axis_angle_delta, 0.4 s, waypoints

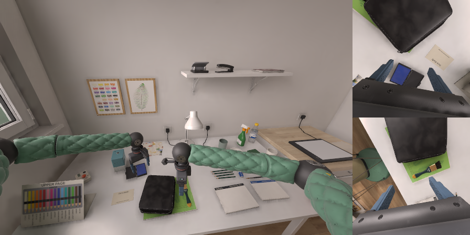R 585 50 204, 0 0 -100, 99 12 0, 90. L 707 325 147, -7 -6 -100, -70 71 1, 90. Base. Camera 156 16 790, 89 13 -43, 14 -99 0

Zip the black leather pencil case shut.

right position: -0.1 -0.2 0.2; rotation: -0.66 0.73 -0.16 0.3
left position: -3.5 2.6 3.3; rotation: 0.00 1.00 -0.01 0.3; gripper: 9.0
base: 0.0 0.0 -0.1
